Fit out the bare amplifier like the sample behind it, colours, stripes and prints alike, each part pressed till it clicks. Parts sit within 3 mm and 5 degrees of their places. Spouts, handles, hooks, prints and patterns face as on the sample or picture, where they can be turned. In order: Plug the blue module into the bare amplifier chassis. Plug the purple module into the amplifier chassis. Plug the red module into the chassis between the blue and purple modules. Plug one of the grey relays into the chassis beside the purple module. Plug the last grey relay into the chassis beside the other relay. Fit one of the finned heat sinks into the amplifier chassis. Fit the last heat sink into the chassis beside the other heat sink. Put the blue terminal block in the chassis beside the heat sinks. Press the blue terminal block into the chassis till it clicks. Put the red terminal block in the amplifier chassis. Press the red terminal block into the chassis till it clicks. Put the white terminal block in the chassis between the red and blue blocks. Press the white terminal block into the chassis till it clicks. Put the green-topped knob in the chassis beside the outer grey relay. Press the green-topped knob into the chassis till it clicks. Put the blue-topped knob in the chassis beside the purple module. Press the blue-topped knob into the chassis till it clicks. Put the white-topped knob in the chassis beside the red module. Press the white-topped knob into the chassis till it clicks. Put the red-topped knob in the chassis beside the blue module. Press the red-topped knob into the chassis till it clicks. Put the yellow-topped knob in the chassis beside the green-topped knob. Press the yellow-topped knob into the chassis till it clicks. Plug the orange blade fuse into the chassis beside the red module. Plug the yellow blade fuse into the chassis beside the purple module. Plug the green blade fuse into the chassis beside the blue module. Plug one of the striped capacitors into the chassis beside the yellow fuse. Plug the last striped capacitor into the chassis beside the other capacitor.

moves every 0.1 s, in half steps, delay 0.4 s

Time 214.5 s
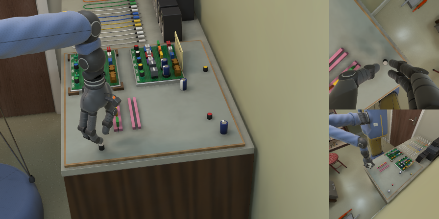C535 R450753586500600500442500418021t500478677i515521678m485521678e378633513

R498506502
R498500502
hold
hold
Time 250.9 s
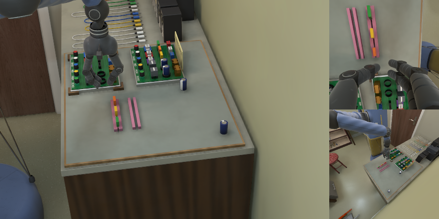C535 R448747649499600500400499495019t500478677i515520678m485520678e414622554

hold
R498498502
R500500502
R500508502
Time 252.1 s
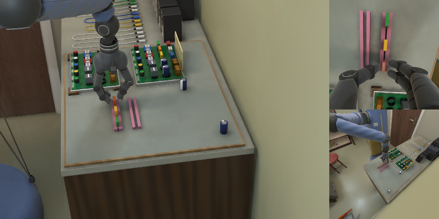C535 R455757642500600500401500483019t500478677i515520678m485520678e414628552

Rt500506500i500495500m500496500
hold
Rt500506500i500495500m500496500
Rt500506500i500494500m500495500
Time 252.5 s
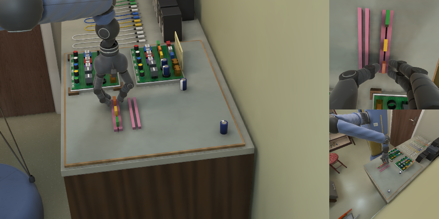C535 R454759642500600500401500483019t500478677i515520678m485520678e415629552

Rt500506500i500495500
Rt500501499i500499499m500495500
Rt500504498i500497498m500498499
Rt500508496i500494497m500496498
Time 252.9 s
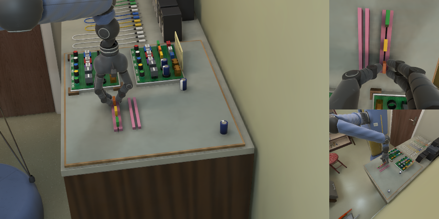C535 R455759642500600500401500483009t500485677i515515678m485516678e414629552

Rt500512495i500491497m500494497
Rt500512495m500493497
R498492502
R498484502
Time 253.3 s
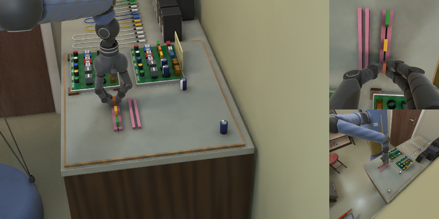C535 R455759642500600500401500483006t500486677i515514678m485514678e414629552

R498466506
R495444514e490468501
R488440535e499464518
R479456565500500502500e518474545
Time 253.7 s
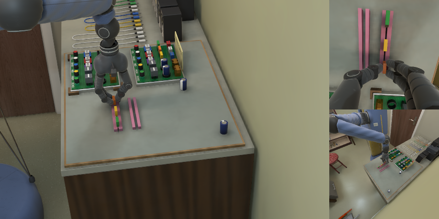C535 R455758642500600500401500483004t500487677i515514678m485514678e414629552

R471478593
R468490609498500504500
R464496616e547498593
R464498618500500504500e543500596
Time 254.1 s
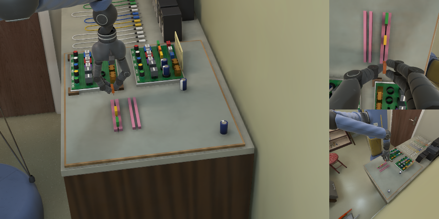C535 R453747648500600500401500483004t500487677i515514678m485514678e413623553

R462498618e539504596
R462498618500502502500e537508598
R464498616500502504500e533508602
R466500614e527510600
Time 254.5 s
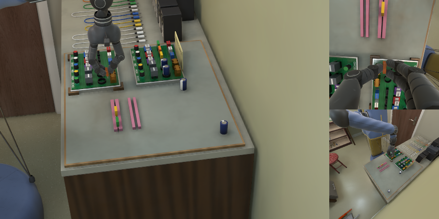C535 R446746672498600499401498483004t500487677i515514678m485514678e422620572

R469506599e522516585
R476516573500500502500e519522563
R486520543e514522539
R493518520e509520515
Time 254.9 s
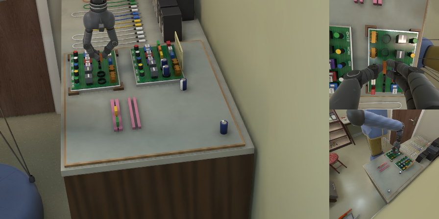C535 R438746697495600498401495484004t500487677i515514678m485514678e430620596

R496510506e504512498
R498502500502500500500
hold
R498498502
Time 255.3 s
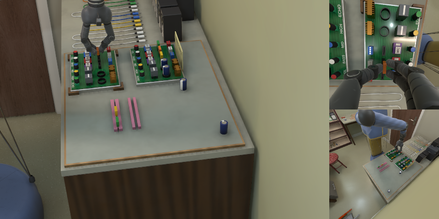C535 R434750711494600498401494484004t500487677i515514678m485514678e434623612

hold
R500500504
R502502504500498500500
R500504502500496500500
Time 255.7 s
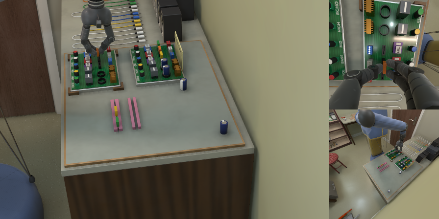C535 R434751711494600499401494484004t500487677i515514678m485514678e435624612

R498506502
R498506502
R498506502
R498504502
Rt500510496m500492497
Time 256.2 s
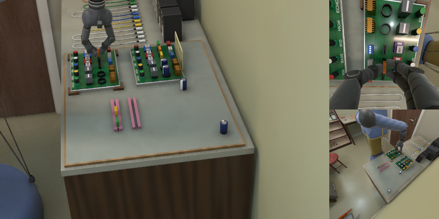C535 R434751712493600499402493483004t500487677i515514678m485514678e435625612

hold
hold
R500510502t500518491i500485494m500486494
R500516502t500529484i500476489m500477489
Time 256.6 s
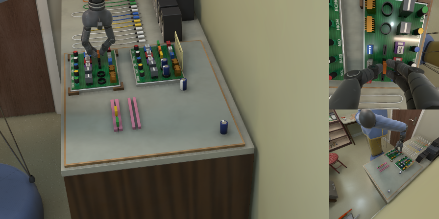C535 R434753712494600499402494483004t500487676i515514678m485514678e435626613

R500520502t500533481i500473487m500474487
R498522500t500532481i500473487m500474487
R498526500t500532480m500475488
R498524502
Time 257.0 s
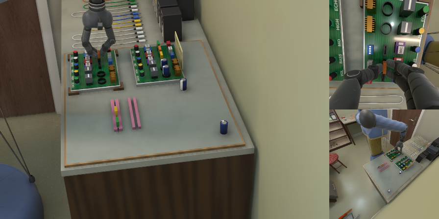C535 R434754712494600499402493483003t500488676i515513678m485514677e435626613

R498526502
R498522502
R498512502
R496502502
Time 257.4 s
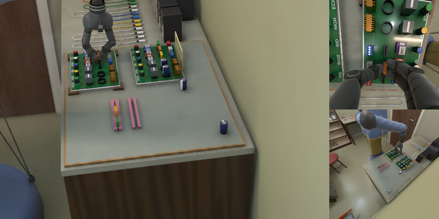C535 R435755712494600499402494483002t500489675i515513677m485514677e436628613

R496498502
hold
R498498502
hold
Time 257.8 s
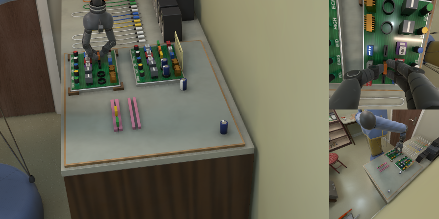C535 R435755712493600499402493483002t500490675i515514678m485514677e436628613

hold
Rt500517492i500485494m500486495
Rt500501500i500499500m500499500
Rt500499500i500501500m500501500
Rt500498500i500502500m500502500
Rt500498499i500503499m500503499
hold
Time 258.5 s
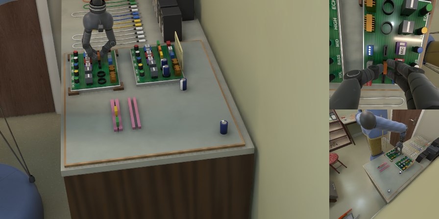C535 R435755712493600499402493483003t500489675i515514678m485515677e436628613

hold
Rt500498500m500499500
R498492502t500496501m500499501
R498484502t500496501m500500501
R498474498t500496502e494482492
R501468490e491476484
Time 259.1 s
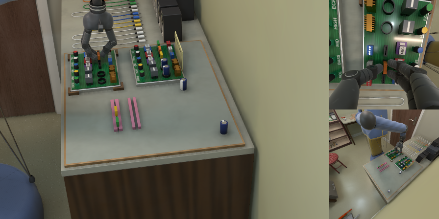C535 R435755712494600499402493483010t500486675i515518678m485518677e436628613

R508472468500500498500i500500501
R515484437
R523494409500500498500
R528498391e477498397
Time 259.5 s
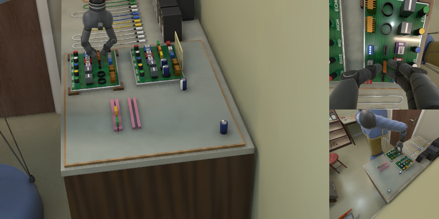C535 R435752711494600499402493483014t500482676i515518678m485518678e435626612

R528498385500502498500e470496392
R528498383e466498392
R528498383498500496500e461502396
R530498383e457502398
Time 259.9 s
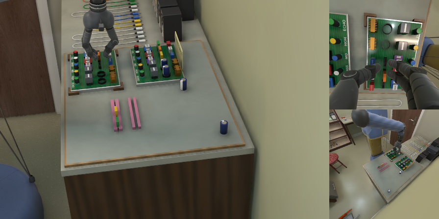C535 R438749698495600499402495483016t500480677i515519678m485518678e432623598

R530498383500500498500e453506401
R530496383500500498500e451506403
R528498385498500496500e451508411
R528498387e450510419
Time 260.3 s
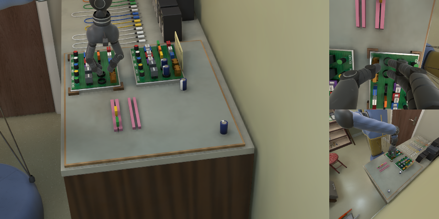C535 R445749672497600500401497483016t500480677i515519678m485518678e424622574

R525502403e455512432
R518508429498502498500e469514450
R510512458e483512471
R505508484498500498500
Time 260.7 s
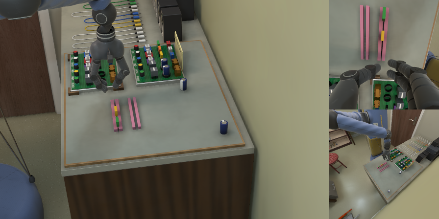C535 R452749645499600501401499483016t500480677i515519678m485518678e413623553

R500504498
hold
hold
hold
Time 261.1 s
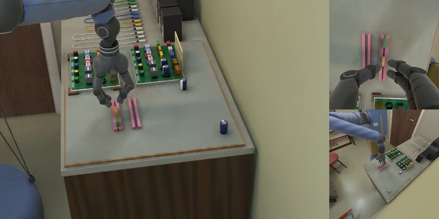C535 R457751628500600500401500484016t500480677i515519678m485518678e405625542

R498506502t500497500i500503500m500503501
R498516502500498500500
R500522502m500503500
R500522502
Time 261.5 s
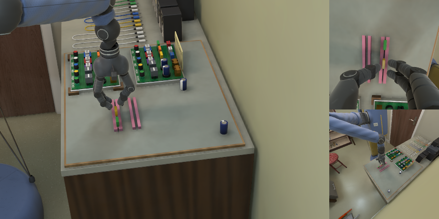C535 R457752627500600500401500484016t500480677i515519678m485518678e405625541

R498518502
R496512502
R498504502
R498500500
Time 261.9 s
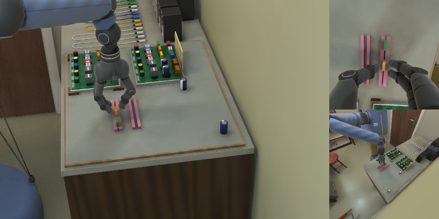C535 R457756627500600500401500483021t500477677i515521679m485521678e406628541

hold
hold
Rt500505499i500495499m500496500
Rt500506499i500494499m500495500
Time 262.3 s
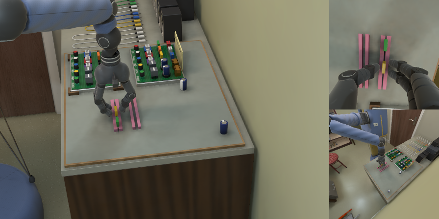C535 R457759627500600500401500483022t500477677i515521679m485521678e407630542

Rt500506500i500494500
Rt500505500i500495500m500495500
Rt500504500i500495500m500495500
Rt500505500i500495500m500495500
Rt500500499i500499500m500498500
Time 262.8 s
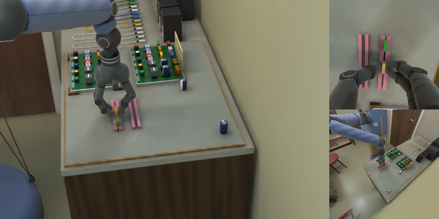C535 R457759627500600500401500483015t500481676i515518678m485519678e407630541

Rt500504498i500497499m500498499
Rt500508496i500494497m500495497
Rt500511495i500492496m500493496
R498494502m500493497
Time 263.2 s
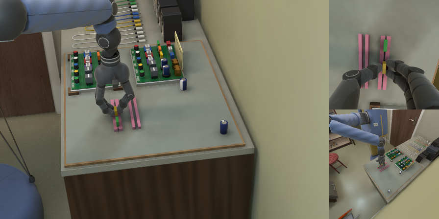C535 R457759627500600500401500483006t500485677i515513678m485514678e407630541

R498486502t500510496
R498476504
R495460510e494480502
R493450522e496472508
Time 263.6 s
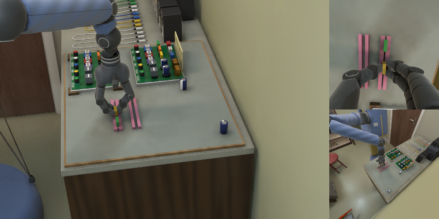C535 R457759627500600500401500483005t500486676i515513678m485513677e407630541

R485460549500500502500e513480525
R478480577e533490550
R471494599e545492566
R468498610500500504500
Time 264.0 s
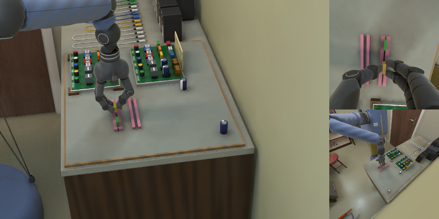C535 R457754628500600500401500483004t500486676i515513678m485513677e406627541

R466496614500500504500
R466498614500502502500e548500587
R464498614500502502500e545500590
R464496614e541504592
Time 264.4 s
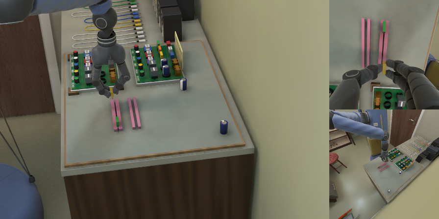C535 R452749643499600500401499483004t500486676i515513678m485513677e412622552

R466498614500500504500e539506594
R466500612e535508594
R469504603e530512586
R473506587502500502500e522512573
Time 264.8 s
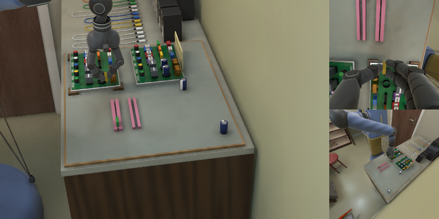C535 R445749668497600499401497484004t500486676i515513678m485513677e423621572

R483506555e514510547
R491504528e509514520
R495500510
hold
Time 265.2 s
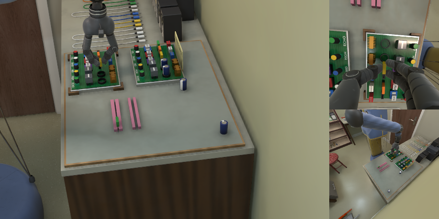C535 R438749693495600498401495484004t500486676i515513678m485513677e431622595

R498498502
hold
hold
R498500502500502500500
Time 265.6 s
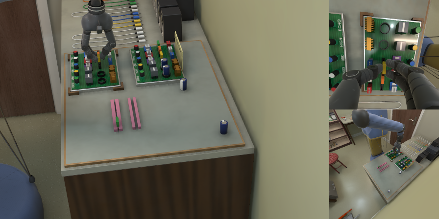C535 R436751700494600499401494484004t500486676i515513678m485513677e433623602

R500504500500504500500
R500506500
R498506502
R498506502
R498506502
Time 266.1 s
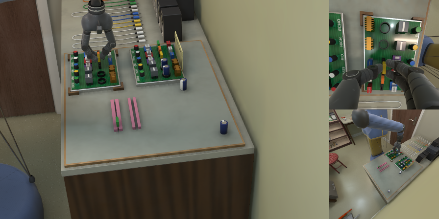C535 R436751701494600499401494484004t500486676i515513678m485513677e433624601

R498504502
hold
hold
R500510502t500517492i500485494m500487495
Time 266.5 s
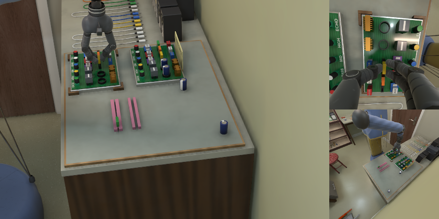C535 R436753700494600499401494485004t500486676i515513678m485513677e434625601

R500516502t500528485i500477489m500478490
R500520502t500531482i500473487m500474488
R500522502
R498528502t500531482i500474487
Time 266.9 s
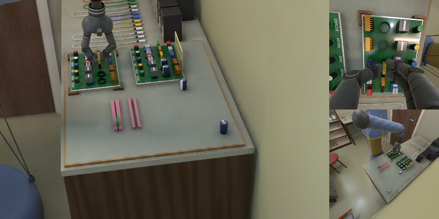C535 R436753700494600500401494486004t500487676i515513677m485513677e434626601

R498530502
R498522502
hold
R496512502
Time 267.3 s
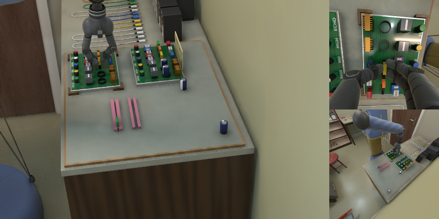C535 R436755700494600499401494486002t500488675i515513677m485513677e434627602

R496502502
R496498502
hold
R496498504
hold
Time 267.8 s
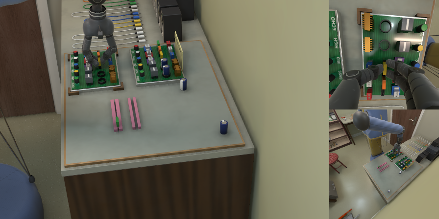C535 R436756700494600499401494485002t500489674i515513677m485513677e434628602

hold
Rt500516492i500486494m500486494
Rt500500499i500499500m500499500
Rt500499500i500501500m500501500
Rt500498500i500503500m500503500
Rt500498500i500503500m500503500
hold
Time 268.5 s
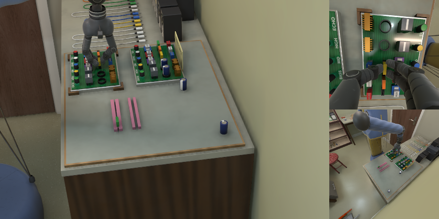C535 R436755700494600499401494486002t500488675i515513677m485513677e434628602

hold
Rt500498500i500501500m500501500
R500492500t500497501i500501500m500501500
R500484500t500496501i500502500m500502500
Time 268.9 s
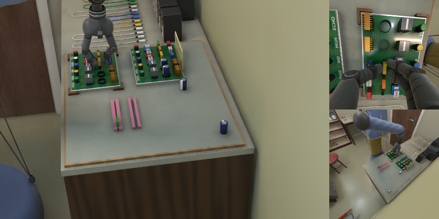C535 R436755701494600499401494485008t500485675i515516678m485516678e434628602

R498474498t500497501
R500464492t500498501e489474485
R508468470500500498500
R515482439
R521496411
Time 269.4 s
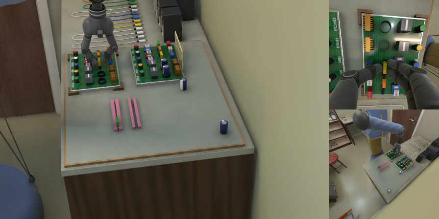C535 R436754700494600499401494485014t500482676i515518678m485518678e434627601

R525498395500498498500e469498402
R528498387e463496402
R528498387e461502402
R528498387498500498500e457506402
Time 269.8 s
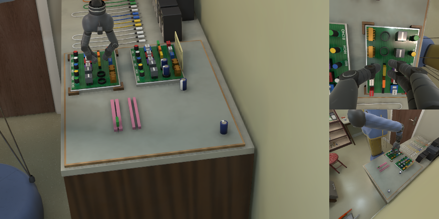C535 R438749693495600500401495485017t500480676i515519678m485519678e431622593

R528498387498498496500e453504405
R528498387e451506409
R528498387e450508415
R530498387498500498500e448510419
